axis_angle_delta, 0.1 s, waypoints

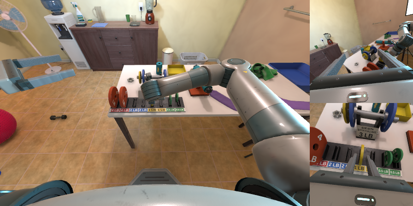R 576 13 74, 58 1 -82, 0 -100 0, 36. L 510 358 349, 72 -67 -16, -69 -72 -6, 128. Base. Camera 131 2 568, 64 -1 -77, -1 -100 0

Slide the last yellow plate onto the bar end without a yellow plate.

right gripper: 0.0
left position: 0.0 0.0 0.0; rotation: 0.80 -0.60 0.01 0.1
base: 0.0 0.0 0.0
